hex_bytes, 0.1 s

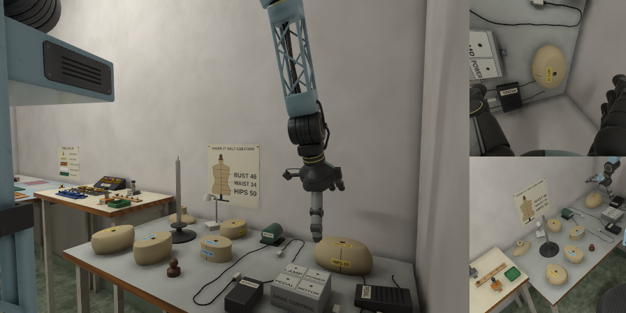R 280 217 748, 31 90 29, 46 -42 78, 152, tips 0 -119 156, 30 119 160, 0 119 160, -30 119 160. Camera 415, 0 6 100, 100 0 0

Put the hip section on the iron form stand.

7E782883D7D080A8F2000800800800800800800800800800800800800
